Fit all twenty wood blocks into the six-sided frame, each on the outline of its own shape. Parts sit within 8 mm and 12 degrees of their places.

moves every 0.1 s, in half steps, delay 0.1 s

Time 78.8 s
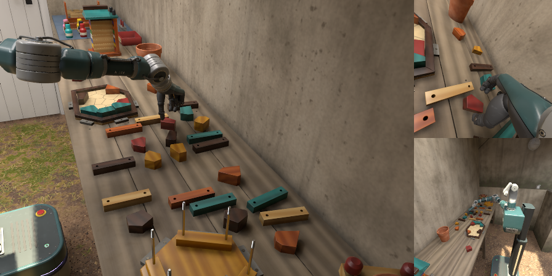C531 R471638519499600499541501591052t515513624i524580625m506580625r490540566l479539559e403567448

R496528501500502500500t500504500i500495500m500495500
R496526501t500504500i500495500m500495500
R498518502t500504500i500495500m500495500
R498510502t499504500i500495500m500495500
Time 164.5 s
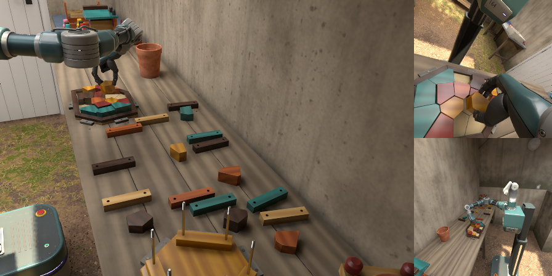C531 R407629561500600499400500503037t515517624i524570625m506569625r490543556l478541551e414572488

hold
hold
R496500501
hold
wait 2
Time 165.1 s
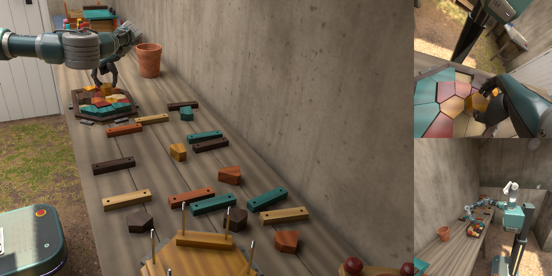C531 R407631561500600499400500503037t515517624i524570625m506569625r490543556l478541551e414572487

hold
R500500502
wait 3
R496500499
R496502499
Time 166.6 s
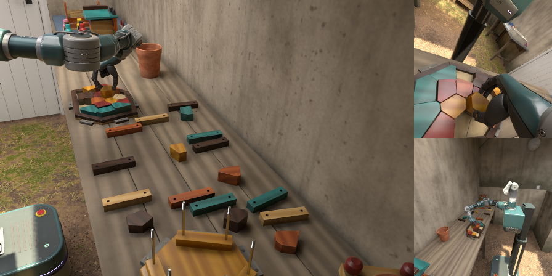C531 R407634561500600499400500503037t515517624i524570625m506569625r490543556l478541551e414574488

R496508499
R496508499
R496508499
R496508499
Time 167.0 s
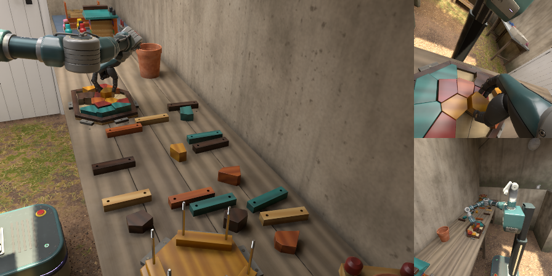C531 R407636561500600499400500503037t515517624i524570625m506569625r490543556l478541551e414575487

R498508502
R498508502t502511498
R498508502
R496508499
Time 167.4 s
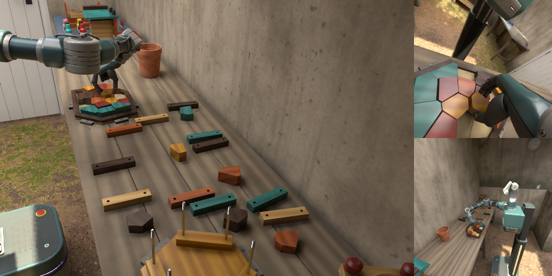C531 R407638561500600499400500503037t516517624i524570625m506569625r490543556l478541551e414576488

R496506499e500500500
Re500498500
hold
hold
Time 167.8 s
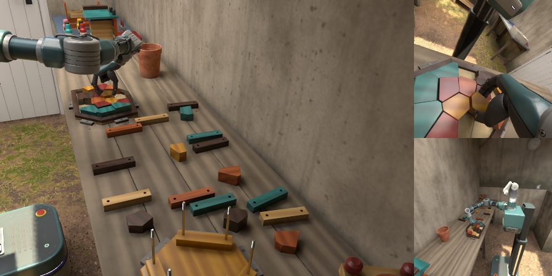C531 R407639561500600499400500503037t516517624i524570625m506569625r490543556l478541551e414576488

hold
Rt500506499i500497499m500498499
Rt500499500i500499500m500499500
Ri500501500m500501500
Rt500499500i500502500m500502500
Rt500499500i500503500m500503500
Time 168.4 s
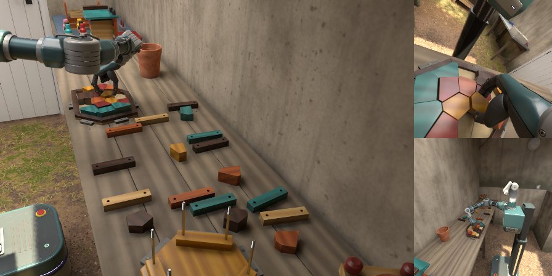C531 R407639561500600499400500503040t516515624i524571625m506570625r490543556l478541551e414576488

Rt500498500i500504500m500503500
Ri500504500m500503500
Rt501500500
Rt500502500i500502500
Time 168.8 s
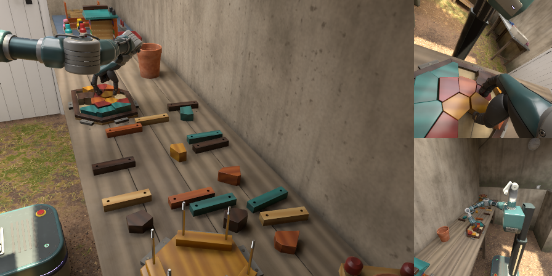C531 R407639561500600499400500503046t516514624i524575625m506573625r490543556l478541551e414576488

hold
Rt500501500
hold
Ri500499500
R498492500t500495500i500506500m500508500r500499502l500499502
R498482500t499490500i500512500m500514500r500498506l500499503
R499472496500502500500t499487500i500515500m500517500r500499504l501497504
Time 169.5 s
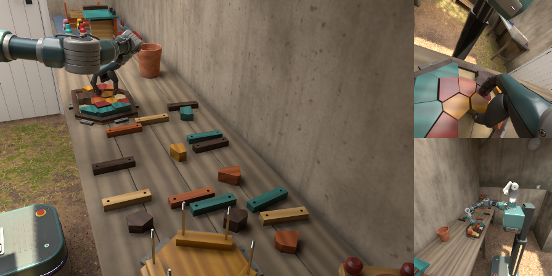C531 R407638560500600499400500503051t516513624i524579625m506578625r490542557l478541552e414576487

R502466488500506500500m500511500r500497504l501499505
R514468468500514500500r500498504
R530478440500524500500l500501503
R541488414500530500500r500500502l500500502e487488408
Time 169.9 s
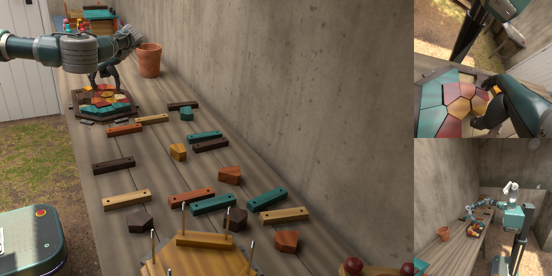C531 R410631554500600499401500513075t515502624i524592625m506592625r490539564l479540558e414573478

R548490395500534500500r500500502e477488394
R552488386500536500500e468490388
R553488382500538500500r500501501e461494393
R551490381500538500500r500501501e455498402
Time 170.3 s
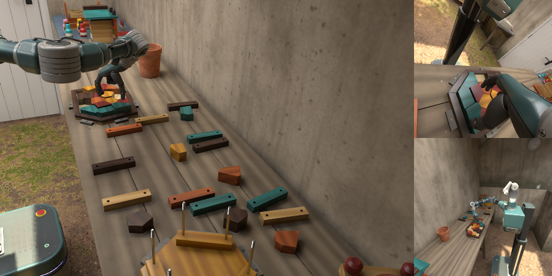C531 R421629530499600500408500538075t515501624i524592625m506592625r490540566l478539559e407571455

R549490381498538500500e452498412
R545492378498536500500e450500419
R543494378498536500500e449500427
R539496377500536500500e447502435
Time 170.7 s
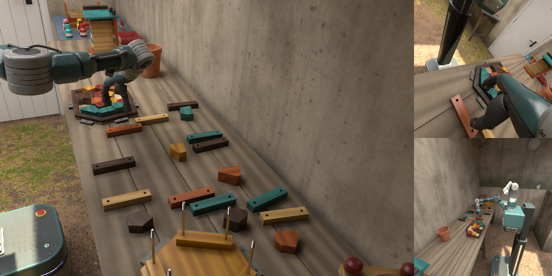C531 R430628507499600499419500559075t515501624i524592625m506592625r490540566l478539559e399571441

R537496377500538500500e450502442
R533498376498538500500e450502450
R530500375498536500500
R526502375498536500500
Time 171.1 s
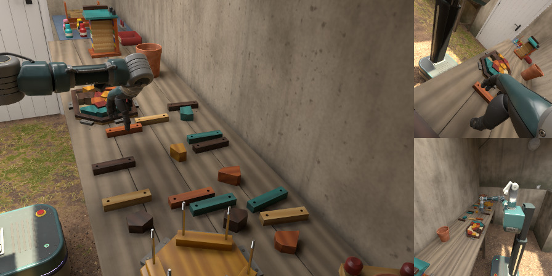C531 R439628478499600499441500581075t515501624i524592625m506592625r490540566l478539559e385571426

R524504374498538500500
R520504373498538500500
R518506373498536500500
R516508371498536498500
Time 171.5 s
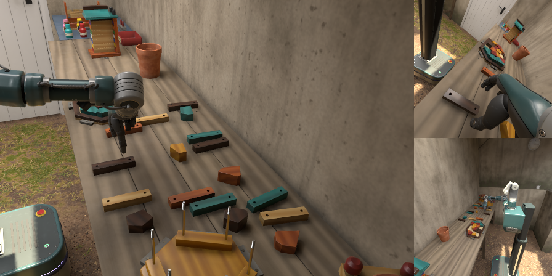C531 R444629450498600499465500594075t515501624i524592625m506592625r490540566l478539559e377572420

R514510370498538498500
R511510378498536500500
R509510390498534500500
R508512416498528500500
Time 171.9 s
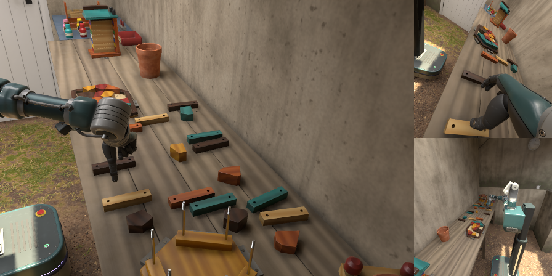C531 R447631424498600499491501600075t515501624i524592625m506592625r490540566l478539559e375572419

R502518443498522500500
R501522472498512498500
R498518489
R498512500500500500500
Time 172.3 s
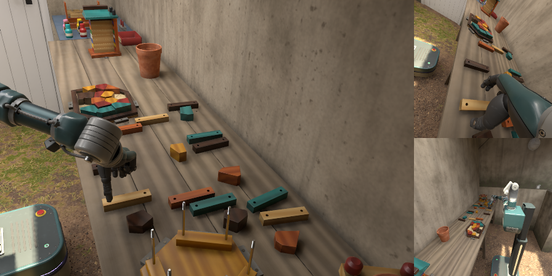C531 R448635416499600499502501600075t515501624i524592625m506592625r490540566l478539559e377573420

R495504503
hold
hold
hold
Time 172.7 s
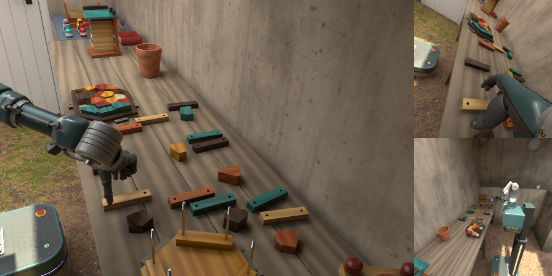C531 R448636416499600499502501600075t515501624i524592625m506592625r490540566l478539559e377573420

hold
hold
R495498503
hold
R495496503
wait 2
R496490501
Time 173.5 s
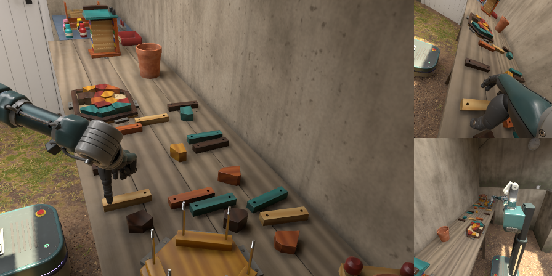C531 R448636416499600499502501600075t515501624i524592625m506592625r490540566l478539559e377573420

R496480501
R495476503
R495476503
hold
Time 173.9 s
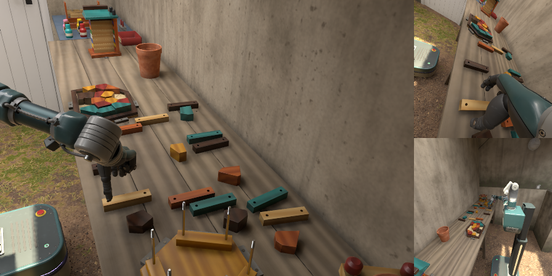C531 R447633416499600499502501600075t515501624i524592625m506592625r490540566l478539559e376572419

R498492502
R498498502
hold
hold
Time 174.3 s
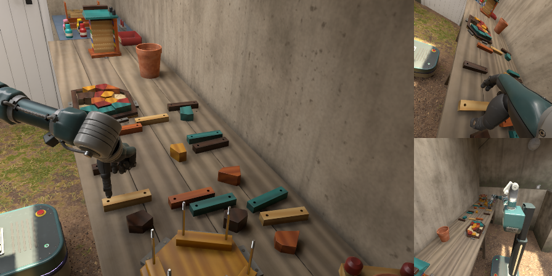C531 R448631416499600499502501600075t515501624i524592625m506592625r490540566l478539559e376572419

hold
B500497500
B500492500
B499483500
B498475500
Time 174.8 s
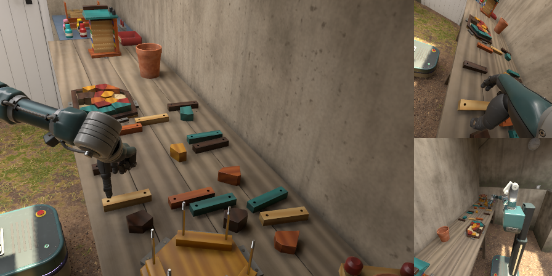C531 R448631415499600499502501600075t515501624i524592625m506592625r490540566l478539559e378572417

B498468500
B498463500
B498460500
B498459500
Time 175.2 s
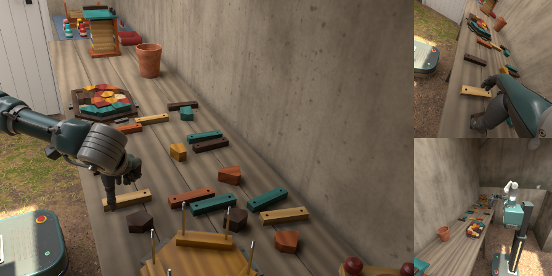C531 R454632401498600499502501600075t515501624i524592625m506592625r490540566l478539559e384572403

B498461500
B498464500
B499469501
B499476500
